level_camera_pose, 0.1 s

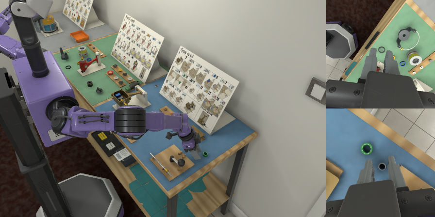R 157 1009 813, 42 91 -5, -13 0 -99, 29. L -744 787 1589, 0 100 0, 44 0 90, 17. Base. Camera 1043, 0 67 74, 100 0 0
R539752453542591495487500401029 L314697647500600500544500590017 B500500500

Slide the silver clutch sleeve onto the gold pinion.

R540755453
